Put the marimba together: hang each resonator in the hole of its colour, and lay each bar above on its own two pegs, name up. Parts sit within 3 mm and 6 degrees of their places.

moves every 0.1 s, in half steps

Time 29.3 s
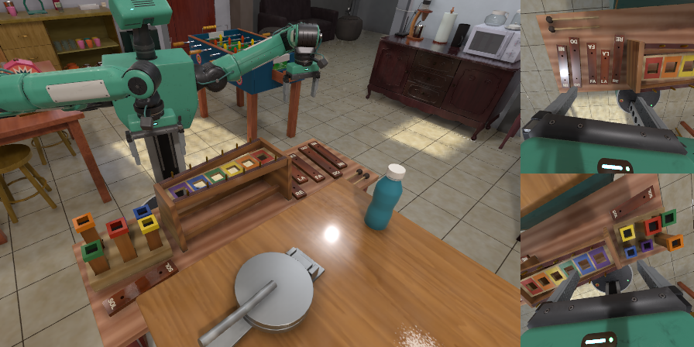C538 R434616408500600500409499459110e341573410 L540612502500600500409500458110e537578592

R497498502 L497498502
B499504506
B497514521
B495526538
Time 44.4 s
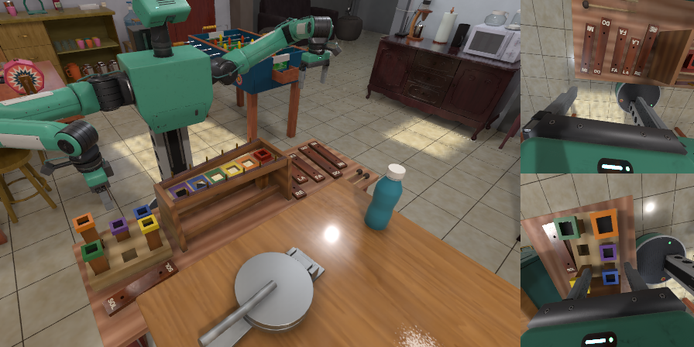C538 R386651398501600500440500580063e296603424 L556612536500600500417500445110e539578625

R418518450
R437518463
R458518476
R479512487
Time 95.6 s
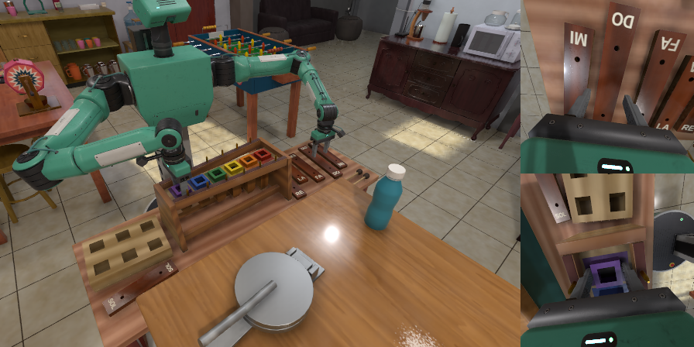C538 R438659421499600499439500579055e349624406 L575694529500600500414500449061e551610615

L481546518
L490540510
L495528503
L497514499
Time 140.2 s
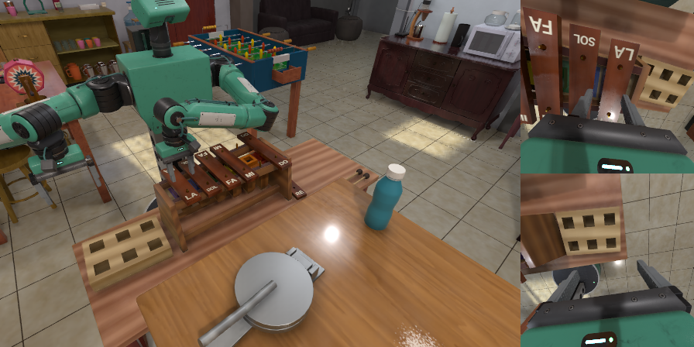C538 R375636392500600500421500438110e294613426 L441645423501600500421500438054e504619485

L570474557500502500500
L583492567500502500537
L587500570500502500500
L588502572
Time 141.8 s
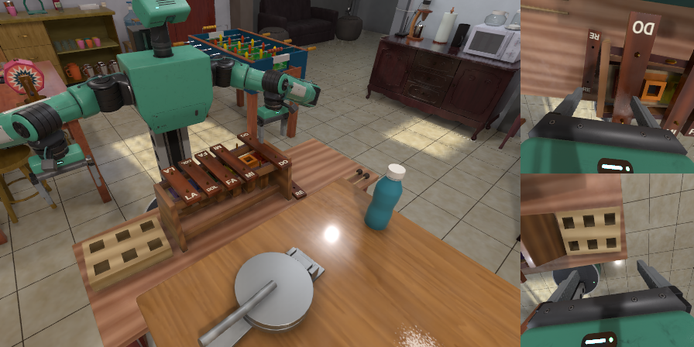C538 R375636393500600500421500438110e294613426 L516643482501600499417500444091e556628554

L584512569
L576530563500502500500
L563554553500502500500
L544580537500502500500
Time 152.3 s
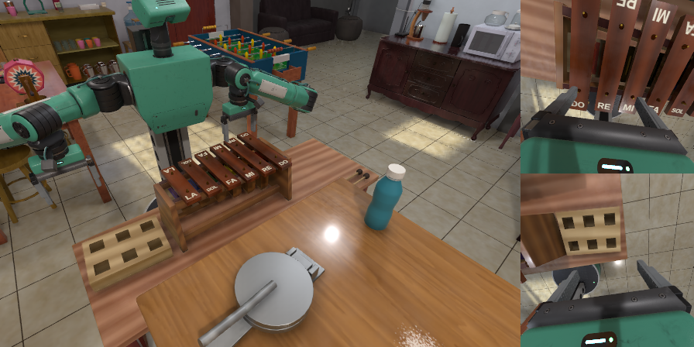C538 R375636393500600500421500438110e294613426 L484636473500600500422500437110e548622528

hold
hold
hold
hold
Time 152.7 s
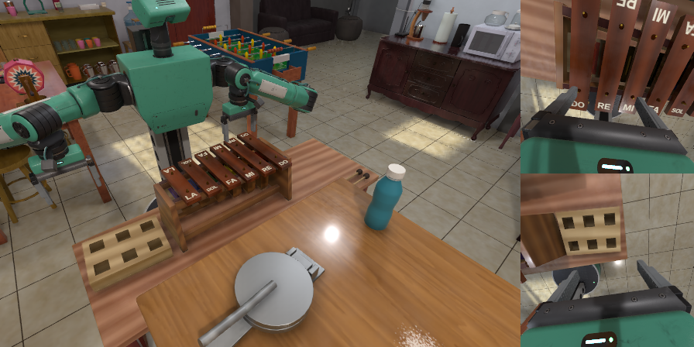C538 R375636393500600500421500438110e294613426 L484636473500600500422500437110e548622528

done
